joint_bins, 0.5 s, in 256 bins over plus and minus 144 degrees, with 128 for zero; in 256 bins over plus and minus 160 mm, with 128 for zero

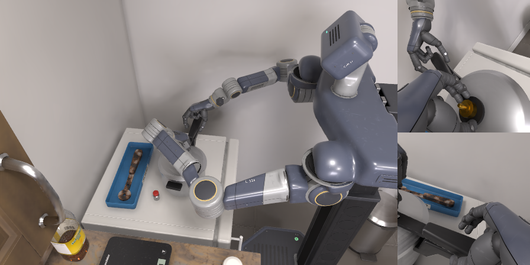R joints 79 70 -98 113 47 -44 56, 502 -230 1004, 19 35 -92, 98 -11 17, 44, tips 15 17 125, 23 76 125, 7 76 125, -10 40 66, -21 39 60. L joints 7 81 -81 52 112 -78 -71, 523 -54 1013, 0 1 -100, 36 93 1, 37, tips 16 -21 124, 24 -73 125, 6 -73 125, -10 -41 63, -22 -40 57. Torso joints 639. Base. Camera 312 736 1894, 13 -72 -68, -99 -15 -2

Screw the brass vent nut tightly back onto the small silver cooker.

128 128 128 128 128 128 128 117 128 128 128 128 128 128 128 128 128 128 128 128 128 128 128 137 133 117 152 107 153 186 97 128 128 128 128 128 128 128 128 128 128 128 129 128 129 129 129 128 128 128
